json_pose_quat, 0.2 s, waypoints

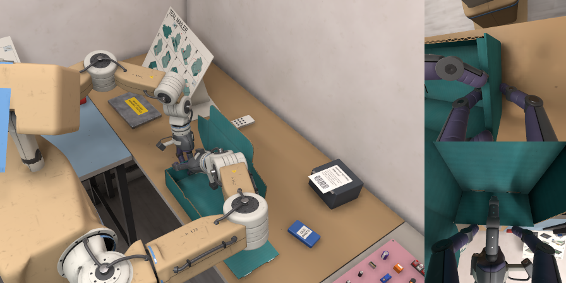R 463 81 90, 7 79 -61, -100 8 0, 60, tips 0 -38 146, 0 38 146. L 468 85 33, -3 -24 -97, 9 97 -24, 7, tips 0 15 146, 0 -9 145. Base. Camera -59 -659 1019, 47 56 -68, 78 -62 3
{"right": {"position": [0.463, 0.081, 0.090], "rotation": [0.326, -0.607, 0.660, 0.300], "gripper": 0.060, "thumb": [0.000, -0.038, 0.146], "index": [0.000, 0.038, 0.146]}, "left": {"position": [0.468, 0.085, 0.033], "rotation": [0.008, -0.047, -0.991, 0.123], "gripper": 0.007, "thumb": [0.000, 0.015, 0.146], "index": [0.000, -0.009, 0.145]}, "base": [0.000, 0.000, 0.000]}

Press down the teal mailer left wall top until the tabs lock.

{"right": {"position": [0.463, 0.080, 0.076], "rotation": [0.324, -0.608, 0.660, 0.298]}, "left": {"position": [0.467, 0.085, 0.033], "gripper": 0.000, "thumb": [0.000, 0.006, 0.143], "index": [0.000, 0.006, 0.137]}}
